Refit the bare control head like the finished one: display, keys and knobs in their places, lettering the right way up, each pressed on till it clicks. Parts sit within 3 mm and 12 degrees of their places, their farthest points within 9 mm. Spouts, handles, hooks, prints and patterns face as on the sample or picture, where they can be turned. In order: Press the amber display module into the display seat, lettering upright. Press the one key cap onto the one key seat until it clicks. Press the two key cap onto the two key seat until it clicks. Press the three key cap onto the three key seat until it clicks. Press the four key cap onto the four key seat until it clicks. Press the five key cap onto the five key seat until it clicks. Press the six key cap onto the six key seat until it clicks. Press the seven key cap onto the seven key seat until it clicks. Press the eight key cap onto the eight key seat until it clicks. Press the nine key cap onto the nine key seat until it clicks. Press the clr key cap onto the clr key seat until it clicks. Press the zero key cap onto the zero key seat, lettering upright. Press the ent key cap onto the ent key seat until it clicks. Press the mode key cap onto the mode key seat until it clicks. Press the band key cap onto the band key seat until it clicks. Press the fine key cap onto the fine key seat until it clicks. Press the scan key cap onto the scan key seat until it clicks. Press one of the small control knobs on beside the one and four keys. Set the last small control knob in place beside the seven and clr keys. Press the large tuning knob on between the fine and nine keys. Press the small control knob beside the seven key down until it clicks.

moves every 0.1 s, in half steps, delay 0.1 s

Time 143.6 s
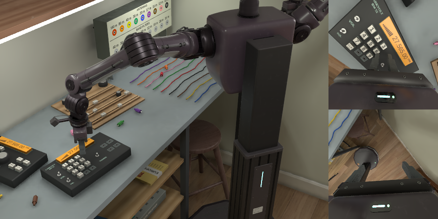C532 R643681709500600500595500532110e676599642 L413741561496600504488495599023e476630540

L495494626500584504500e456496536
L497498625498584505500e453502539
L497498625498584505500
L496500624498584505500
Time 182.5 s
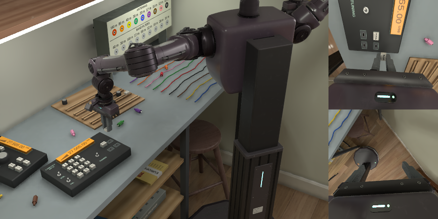C532 R643681709500600500595500532110e676599642 L433740589499600503422497563015e475638538

L510508470
L504512488
L500510496
L501508497
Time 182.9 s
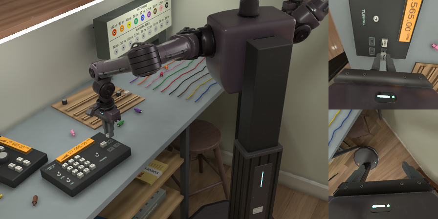C532 R643681709500600500595500532110e676599642 L435742584500600500422500563015e478637536

L502504499
hold
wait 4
L502500499
hold
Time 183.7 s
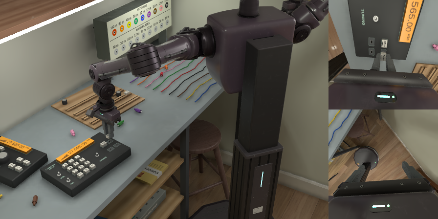C532 R643681709500600500595500532110e676599642 L435743584500600500422500563015e478637536

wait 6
L500500500
L500506500
L502512499
L502512499
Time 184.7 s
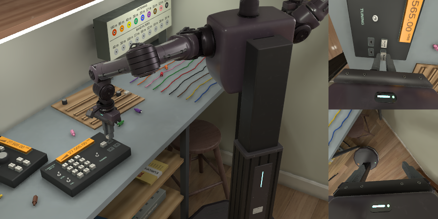C532 R643681709500600500595500532110e676599642 L435745585500600500422500563015e477638537

L501512497
L501512497
L501512497
L501516497
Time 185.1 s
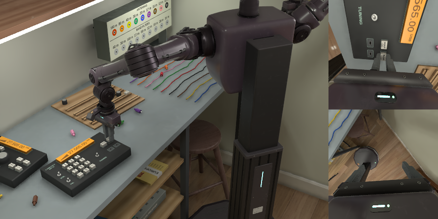C532 R643681709500600500595500532110e676599642 L435748584500600500422500563015e476638537

L502518499
L502518499
L502522499
hold
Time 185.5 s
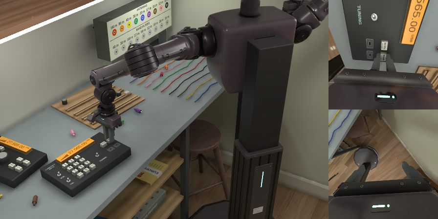C532 R643682709500600500595500532110e676599642 L435749584499600500422499563015e475639538

hold
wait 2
L501512497
L501508497
L501504497500500500500
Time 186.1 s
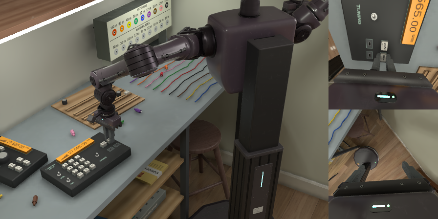C532 R643682709500600500595500532110e676599642 L435750584499600500422499563015e475639538

L501500497500500500510
L501500497500500500505
hold
hold
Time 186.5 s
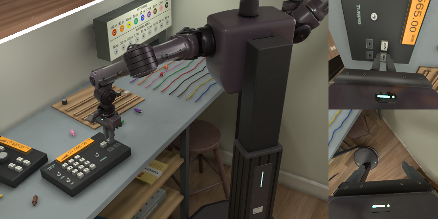C532 R643681709500600500595500532110e676599642 L435750584499600500422499563015e475639538

L502498499
hold
hold
hold
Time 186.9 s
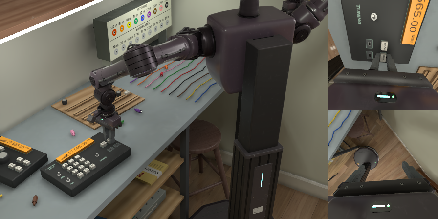C532 R643681709500600500595500532110e676599642 L435750584499600500422499563020e475639538

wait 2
L502494499
L502488499
L501480502e507500495
L499472509500500500503e505502496
L493474526
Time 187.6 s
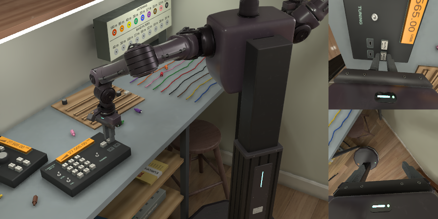C532 R643681709500600500595500532110e676599642 L435747585499600500422499563020e476638537

L486480548
L482488575
L477492597
L471496608e424530565
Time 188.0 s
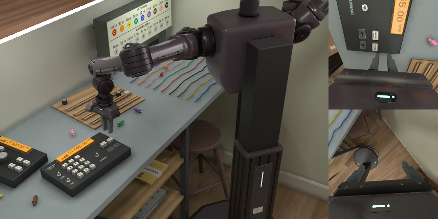C532 R643681709500600500595500532110e676599642 L433743593499600500422500563022e470640542

L470498612500502500500e426536575
L471498614e432530584
L474502611e439528587
L476508599
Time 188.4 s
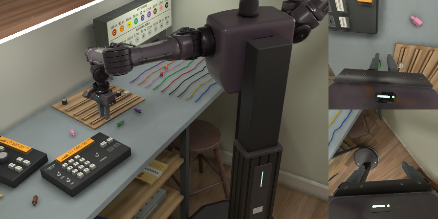C532 R642681709500600500595500532110e676599642 L425742621500600500423500564023e453647558

L479514585
L486520559
L493524533500502500500
L498518511
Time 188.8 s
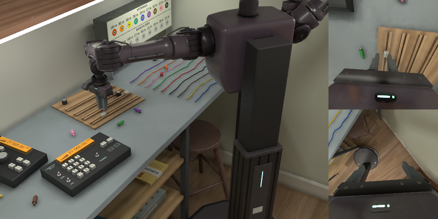C532 R643681709500600500595500532110e676599642 L421745639500600500423500564023e445652575

L501508502
hold
L502498499
hold
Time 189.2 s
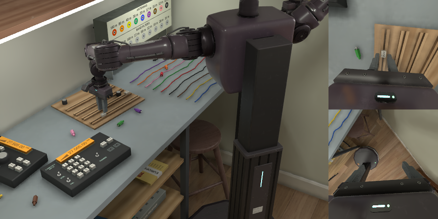C532 R643681709500600500595500532110e676599642 L420749642500600499423500564023e444653578

hold
L502500499
L502504499502500499500
L502514499
L502520499
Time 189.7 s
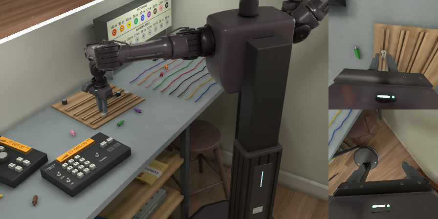C532 R643681709500600500595500532110e676599642 L420749642500600500423500564023e444653578

L502522499
L502518499
L502510499
L502504499
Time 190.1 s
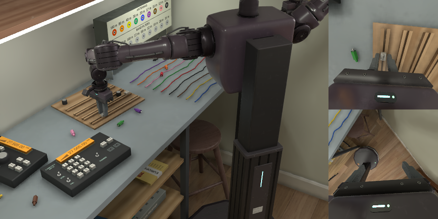C532 R643681709500600500595500532110e676599642 L420754642500600500423500564023e444653579

hold
hold
L502498499501500502477
hold
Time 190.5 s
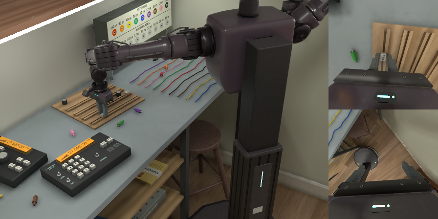C532 R643681709500600500595500532110e676599642 L420755642500600500423500564023e444654580

hold
hold
hold
hold
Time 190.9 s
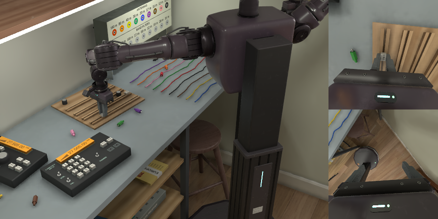C532 R643681709500600500595500532110e676599642 L420755642500600500423500564015e444653580

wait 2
L501492497
L501484497
L504468494
L505454485503500501500
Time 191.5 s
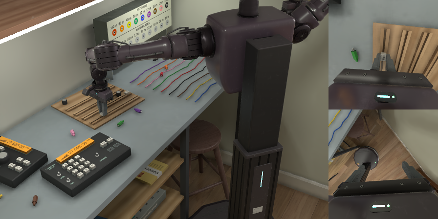C532 R643681709500600500595500532110e676599642 L420753642500600500423499564015e444653579

L510446464507500502500
L516446442510498503500
L524458416508498503500e549480404
L528474399507500502500e564478398
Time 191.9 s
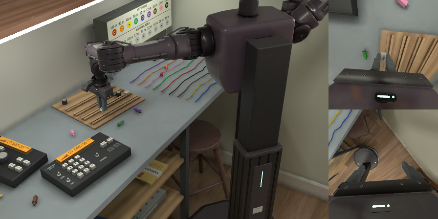C532 R642681709500600500595500532110e676599642 L422743635498600505423495564015e449648566

L529488390507500502500e574472408
L529496386e581468415
L531498385e584474427
L532500383e584476440
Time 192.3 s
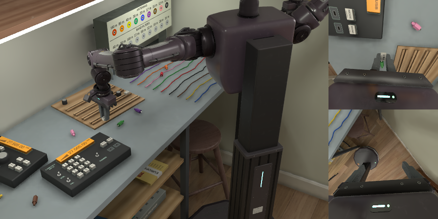C532 R643681709500600500595500532110e676600642 L428739611496599509423491563015e465643545

L530504383497500497500e576472454
L529506386492498497500e563474469
L526506400490498497500e549476481
L522506419490500495500e532478490
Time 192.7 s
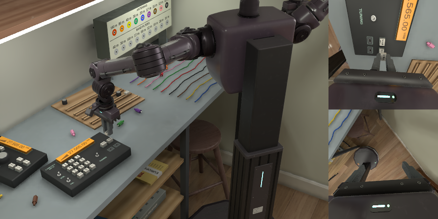C532 R643681709500600500595500532110e676599642 L435740582498600506422495563015e482637534

L515506445492500497500e518490495
L508508469495500498500
L503512486
L503512497
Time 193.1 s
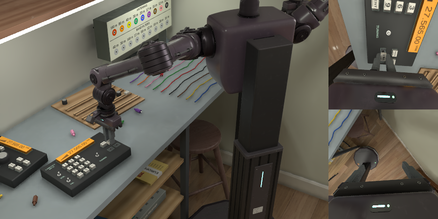C532 R643681709500600500595500532110e676599642 L438742572500600501422500563015e487634532

L500508500
hold
L502500499
hold
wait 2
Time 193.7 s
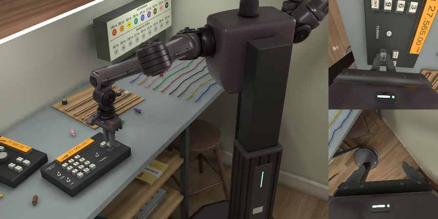C532 R643681709500600500595500532110e676599642 L438744572500600501422500563015e486635533

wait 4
L502506499
L501512497e491492505
L499514498e486488509
L500514500e490490506
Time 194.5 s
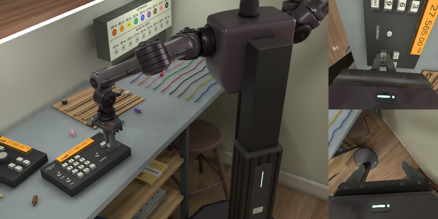C532 R643681709500600500595500532110e676599642 L438746571500600501422500563015e485634533

L502512499e491496505
L501512497
L502514499
L502518499
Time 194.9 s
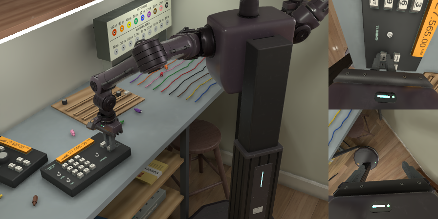C532 R643681709500600500595500532110e676599642 L437749572500600501422500563015e483633535

L502518499
L502520499
L502522499
hold
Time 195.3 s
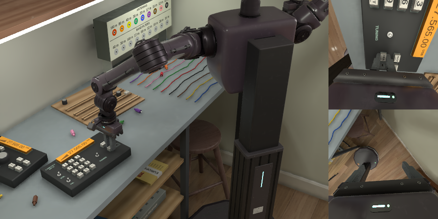C532 R644682709500600500595500532110e676599642 L437750572499600500422499563016e482634535

hold
hold
L502512499
L502508499
L502504499500500500500
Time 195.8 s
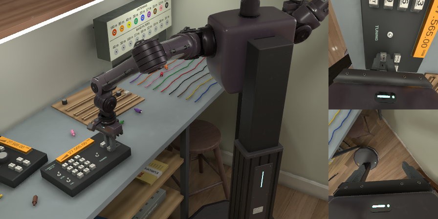C532 R643682709500600500595500532110e676599642 L438750572500600500422500563015e482634535

L502500499500500500510
L502498499500500500505
hold
hold
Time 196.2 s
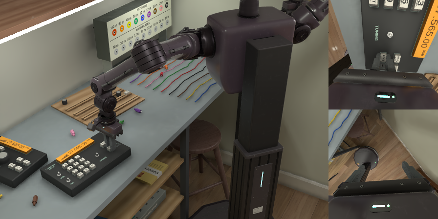C532 R643681709500600500595500532110e676599642 L438750572500600500422500563017e482634535

hold
hold
hold
hold
L502496499
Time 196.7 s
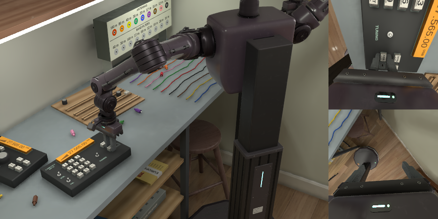C532 R643681709500600500595500532110e676599642 L438750572500600500422500563020e482634535

L502488499
L502478499
L501472504500500500503
L502476516502500499500
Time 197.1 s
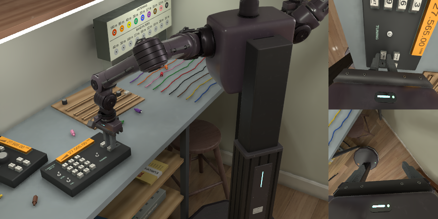C532 R643681709500600500595500532110e676599642 L438746572500600500422500563020e483632535

L502482533e499506496
L503488559504500500500
L503490580507500502500
L504490601506500500500
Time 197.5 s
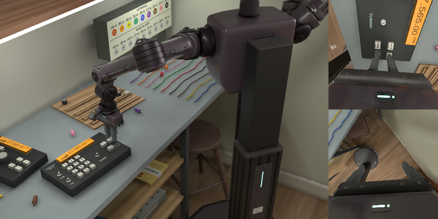C532 R643681709500600500595500532110e676599642 L438743580500600502422498563023e482633535

L506490617506500500500
L505492625e430534540
L506494626503502501500e422540553
L506494628504502500500e421536569
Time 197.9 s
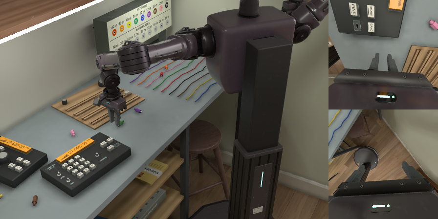C532 R643681709500600500595500532110e676599642 L439741605500600506422496563023e470638542

L506496626e424534576
L507498624
L507498624
L507502624498500501500
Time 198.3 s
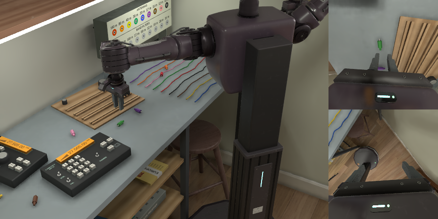C532 R643681709500600500595500532110e676599642 L440740637500600508423495563023e453646560

L507502624
L509504625498500501500
L509506623496500501500
L508508615494502500500e491524634
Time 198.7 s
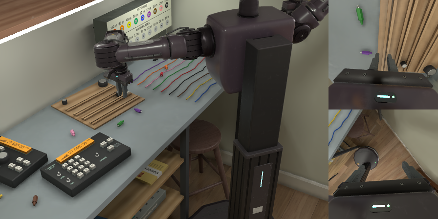C532 R643681709500600500595500532110e676599642 L442741662500600506423496563023e442655586

L508508606496502500500e503512625
L506510588496500500500e511500607
L505516562496500500500e514492587
L502520538498500501500e512496560
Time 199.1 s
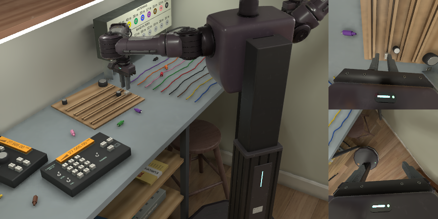C532 R643682709500600500595500532110e677599642 L443744687501600501423500564023e443658613

L501522519
L500514504
L500506500
L501502497
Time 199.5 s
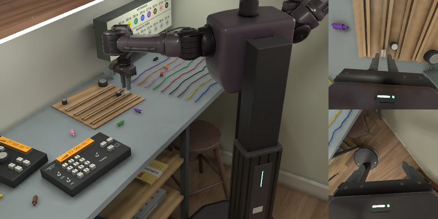C532 R643681709500600500595500532110e677600641 L443748691500600500423500564023e444658621

hold
hold
L501500497
L501504497498500501500
L499514498
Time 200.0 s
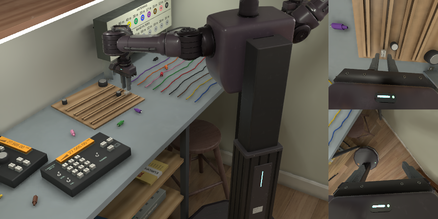C532 R643681709500600500595500532110e677600641 L443749691500600500423500564023e444658621

L499522498500502500500
L501522497
L501518497
L501510497
